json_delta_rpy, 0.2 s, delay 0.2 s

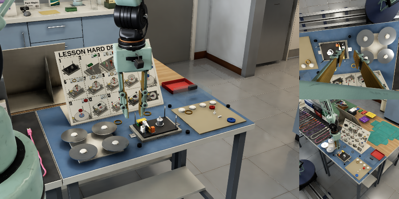R 657 196 110, 1 0 -100, -79 61 -1, 41. Base. Camera -110 -517 665, 69 57 -44, 64 -77 0

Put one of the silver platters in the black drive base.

{"arm": {"position": {"x": -32.4, "y": -2.9, "z": -4.9}, "rotation": {"roll": -0.1, "pitch": 0.2, "yaw": -7.9}}}
